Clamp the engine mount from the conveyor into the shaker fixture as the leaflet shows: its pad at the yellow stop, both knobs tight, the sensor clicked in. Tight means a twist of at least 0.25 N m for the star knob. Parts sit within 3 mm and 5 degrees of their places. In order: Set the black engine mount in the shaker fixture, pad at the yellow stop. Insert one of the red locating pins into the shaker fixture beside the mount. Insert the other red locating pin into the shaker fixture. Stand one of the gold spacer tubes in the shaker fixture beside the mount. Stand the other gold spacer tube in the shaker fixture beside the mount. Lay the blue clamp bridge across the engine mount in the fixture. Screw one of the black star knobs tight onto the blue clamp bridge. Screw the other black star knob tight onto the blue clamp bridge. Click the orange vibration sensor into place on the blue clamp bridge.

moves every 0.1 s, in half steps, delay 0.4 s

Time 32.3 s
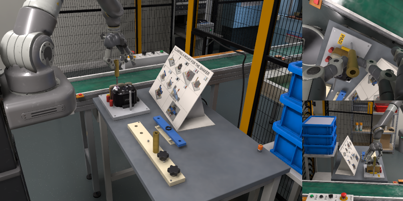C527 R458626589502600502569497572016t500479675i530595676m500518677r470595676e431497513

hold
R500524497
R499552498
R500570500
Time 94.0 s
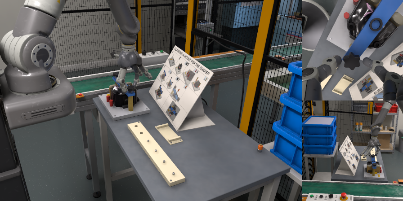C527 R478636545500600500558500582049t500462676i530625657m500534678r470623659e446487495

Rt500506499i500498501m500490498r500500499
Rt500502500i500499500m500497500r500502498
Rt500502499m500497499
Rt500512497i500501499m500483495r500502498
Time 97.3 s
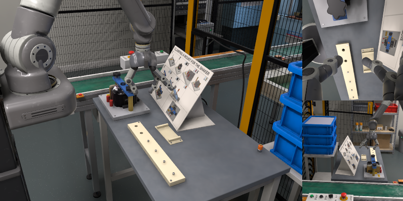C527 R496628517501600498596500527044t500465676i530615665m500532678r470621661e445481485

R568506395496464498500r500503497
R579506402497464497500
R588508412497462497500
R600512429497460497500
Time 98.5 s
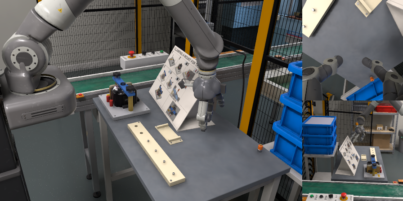C527 R557635467508600496539500592044t500465676i530624657m500532678r470625657e481495458

R607516510500470494500
R591520510500474494500
R575526509502480496500
R563528508502482496500
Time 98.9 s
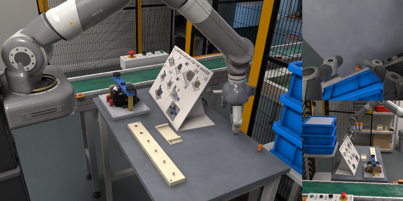C527 R584640469510599498513501599044t500465676i530624657m500532678r470625657e495513455

R556530507502484496500
R539546505500488497500
R520558504500494497500
R505540503
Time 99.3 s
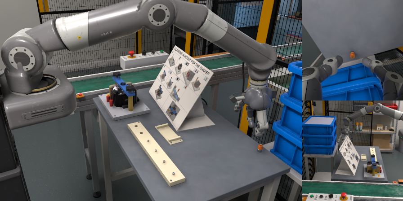C527 R604645470512599501494500600044t500465676i530624657m500532678r470625657e505534454

hold
hold
hold
R506510500
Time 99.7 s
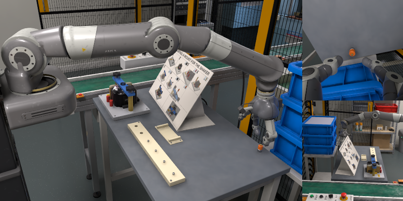C527 R610655471512599502487500599044t500465676i530624657m500532678r470625657e509554455

R508518501
R506514500
R503504500
hold
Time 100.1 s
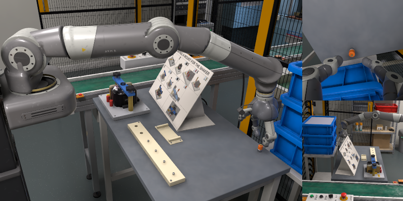C527 R611655471514599502487500599044t500465676i530624657m500532678r470625657e509554455

hold
R500520500t500504500m500496500
R500536500m500495500
R500538500t500504500
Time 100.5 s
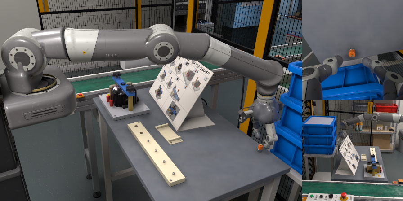C527 R612658471514599502487500599044t500465676i530624657m500532678r470625657e509560455

R500526500t500504500m500495500
R500514500t500504500m500495500
Rt500504500m500495500
Rt500504500m500495500
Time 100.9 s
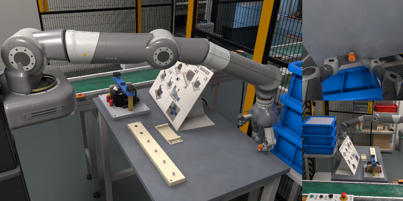C527 R612663471513599502487500599037t500468676i530624657m500529678r470625657e509564456

Rt500504500m500495500
Rt500504500m500495500
Rt500504500m500495500
Rt500504500m500495500
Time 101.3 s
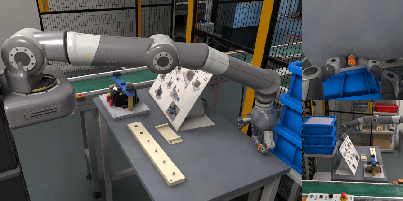C527 R612666471513599502487500599027t500472676i530624657m500523678r470625657e509568456

Rt500504500m500495500
Rt500504500m500499500
Rt500507498i500498502m500488495r500497503
Rt500515494i500496504m500475488r500493506
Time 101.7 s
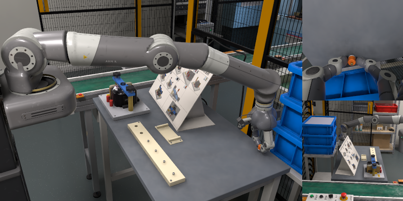C527 R612666471514599502487500599017t500477675i530624657m500517678r470625657e509568456

R500494500t500521490i500492506m500465481r500493506
R500462500t500521490i500492506m500467482r500492506
R499426498t500522490i500492506m500466481r500492506
R488404495i500492505r500492506
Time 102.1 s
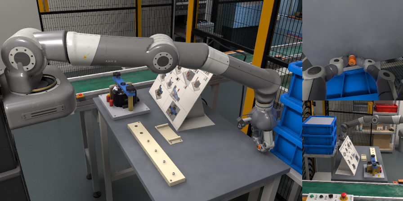C527 R612666471514599502487500599013t500479676i530623658m500515678r470624658e509567456

R472404490500502500500i500492505r500492505
R457428482500504500500i500492505r500492505
R442460474500506503500i500493504r500492505
R435478472500506503500i500493504r500492505
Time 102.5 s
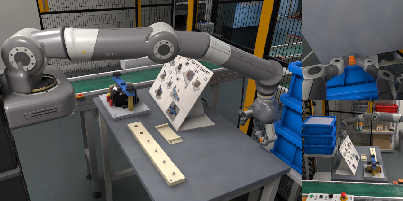C527 R612655471514599502487500599010t500481675i530614665m500514677r470614666e509559455

R428480470501508502500i500493504
R413478462501510502500
R404478457500510503500i500494503
R393478453500510503500e444412488
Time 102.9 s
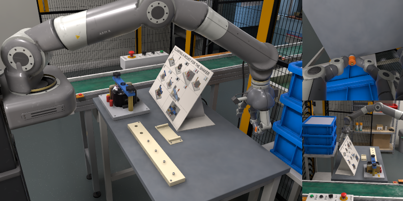C527 R601641466514599501490500600010t500481675i530604671m500514677r470604672e505532451

R385478457500510503500e437414489
R380478470498512501500
R377478491500514503500
R381482522500514503500
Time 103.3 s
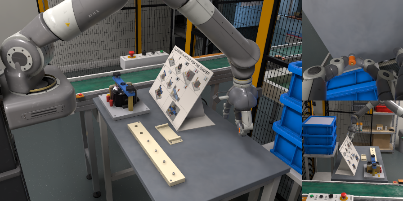C527 R582637457515599501498500600010t500481675i530597675m500514677r470600675e495511446

R389486552500514503500
R404490582498512504500
R417494599498512504500
R426496607500512503500
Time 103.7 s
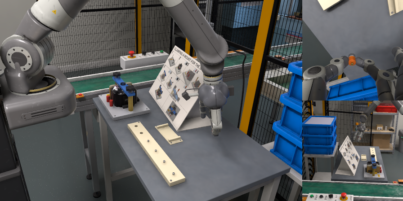C527 R555632452515599500507499600010t500481675i530595676m500514677r470599675e480493445

R429496607498512501500
R429496607498510501500
R428496609500510503500
R428496606500510503500
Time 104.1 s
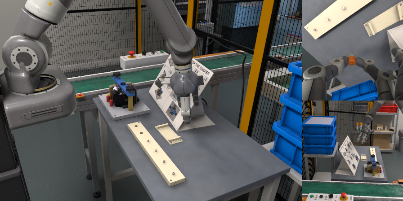C527 R534630471514599498517499598010t500481675i530595676m500514677r470599675e467483455

R429494607501510502500
R429494607500512500500
R428496606500512500500
R429496607501510502500
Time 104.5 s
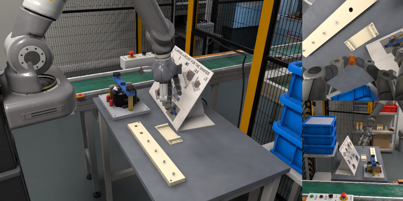C527 R518629495513599496526500597010t500481675i530595676m500514677r470599675e457480469

R431496606501510502500
R428496606501510502500
R426494607500510500500
R429494607500510500500
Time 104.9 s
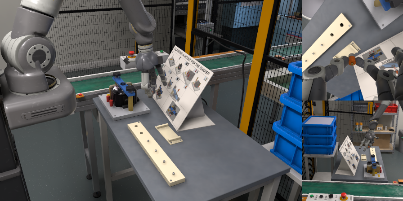C527 R501628519513599495535500594010t500481675i530595676m500514677r470599675e448480481

R429496607501510502500
R429498605501510502500e461526553
R436504596502510499500e464528553
R455522566502508499500e483530544
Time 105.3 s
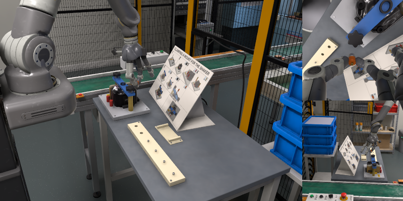C527 R485626542513599494542500591010t500481675i530595676m500514677r470599675e440483492

R478536533
R494526511
hold
hold
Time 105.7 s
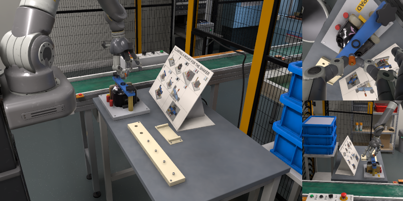C527 R470627564512599493549500587010t500481675i530595676m500514677r470599675e432489504

hold
hold
R502502499
R500506497503500497500
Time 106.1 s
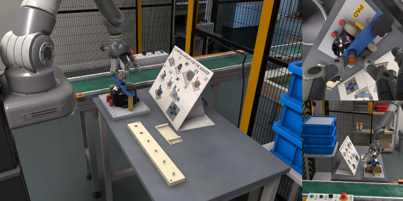C527 R468632567512599493550500586010t500481675i530595676m500514677r470599675e431492509

R500512497507500496500
R499512498507500496500
R499510498
R499508498
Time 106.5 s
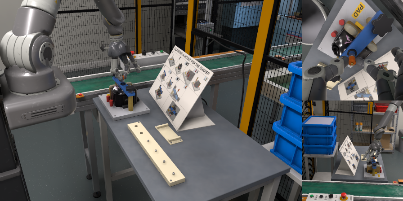C527 R468632567512599494550499586010t500481675i530595676m500514677r470599675e432492509

R500508500
R500510500
R500510500
R500510500
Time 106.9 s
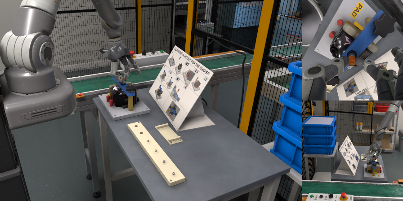C527 R468634567514599497550495586010t500481675i530595676m500514677r470599675e431492509

R500514500
hold
hold
R500508500
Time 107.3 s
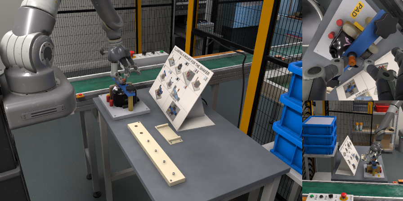C527 R468636567514599498550495586010t500481675i530595676m500514677r470599675e431493509

R500502500
R500496500
R500492500
hold
hold
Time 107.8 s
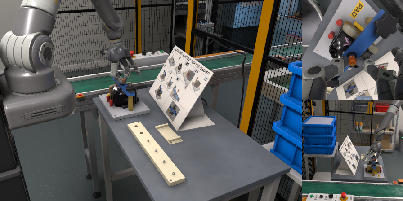C527 R468636567514599498550495586010t500481674i530595676m500514677r470599675e431493510

hold
R500488500
R500478500
R499484498
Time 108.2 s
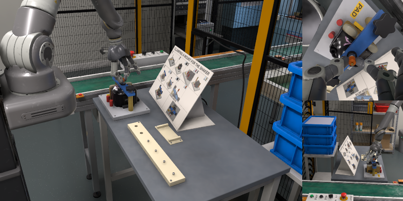C527 R468635567514599497550495586010t500481675i530595676m500514677r470599675e431493509

hold
hold
hold
R500504500
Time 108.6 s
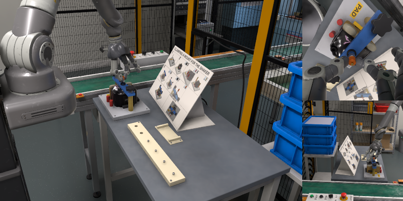C527 R468632567514599498550495586010t500481675i530595676m500514677r470599675e431491508

R500512500
R500512500
R500510500
R500508500
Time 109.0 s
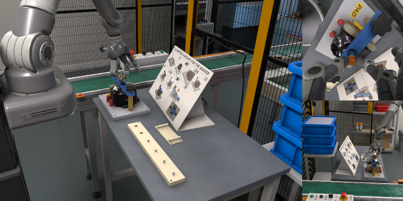C527 R468632567514599497550495586010t500481675i530595676m500514677r470599675e430491507

R500508500
R500510500
R500512500
R500512500
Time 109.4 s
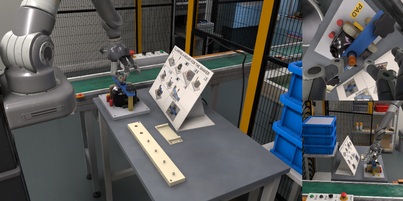C527 R468635567514599497550495586010t500481675i530595676m500514677r470599675e431492509

R500514500
R500514500
hold
hold
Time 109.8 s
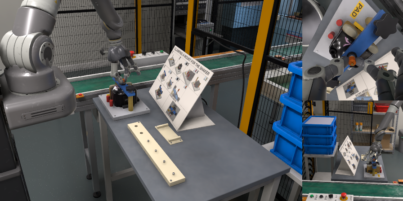C527 R468636567514599497550495586010t500481675i530595676m500514677r470599675e431493510

R498506501
R497500500
R498496501
R498490501
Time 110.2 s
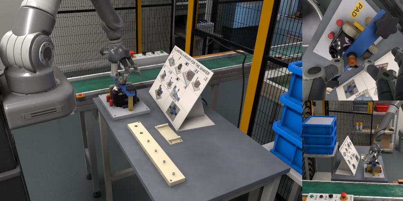C527 R468636567515599498550495586010t500481674i530595676m500514677r470599675e431493510

hold
hold
R497490500500504500500t500517493m500474487
R497490500500506500500t500506498m500491497
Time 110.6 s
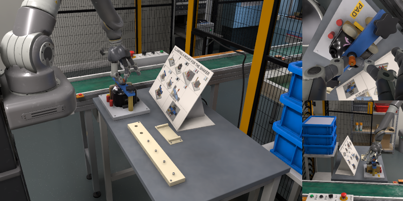C527 R468636567514599497550495586010t500481675i530595676m500514677r470599675e431493509

R498492501500506500500t500499500m500501500
Rt500498500m500502500
R500494500500504500500t500497499m500502499
R499498498500506500500t500497499m500503499
R500500497500506500500t500487500i500513493m500513500r500512492
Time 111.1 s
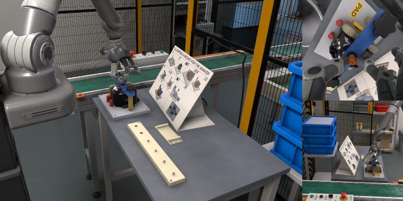C527 R468636567514599497552495585012t500480675i530595676m500515678r470599675e431493509

R502494499500504500500t500489501i500517491r500515491
R502470499500494500500t500494501i500521487r500516490
R502442499500486503500i500517488r500513490
R502412496502490511500i500512491r500507494
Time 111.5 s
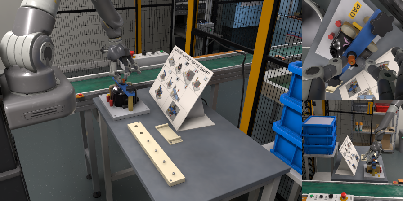C527 R468635567514599496555495583018t500477675i530595676m500518678r470599675e430493509

R503396497503496519500r500508493
R504408499503498519500i500503498r500507494
R503434500503500516500t500499500r500505496
R501468502501500510500r500504496
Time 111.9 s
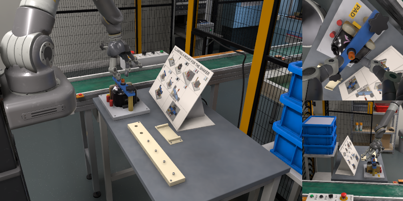C527 R468628567514599497552495585039t500468676i530617663m500530678r470617664e430489505

R501492502i500501498r500502498
hold
Ri500503497
hold
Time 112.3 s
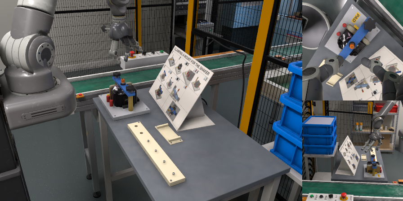C527 R468608567502600501551499586039t500468676i530624658m500530678r470623659e434482493

hold
hold
Ri500505496
hold
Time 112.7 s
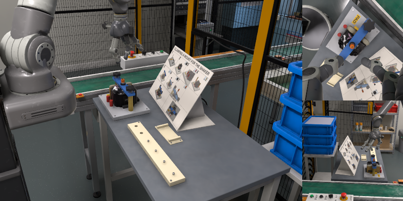C527 R468607567500600500550500586040t500467676i530621661m500530678r470624657e434482493

Ri500502498
hold
hold
hold
hold
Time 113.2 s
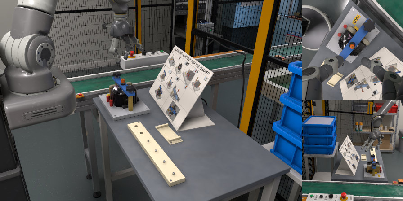C527 R468607567500600500550500586040t500467676i530625657m500530678r470625657e434482493

hold
hold
hold
hold
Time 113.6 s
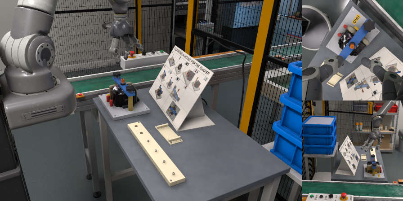C527 R468607567500600500550500586040t500467676i530625657m500530678r470625657e434482493

hold
hold
hold
hold
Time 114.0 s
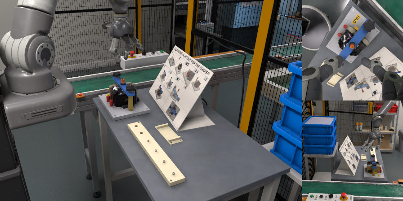C527 R468607567500600500550500586040t500467676i530625657m500530678r470625657e434482493

done
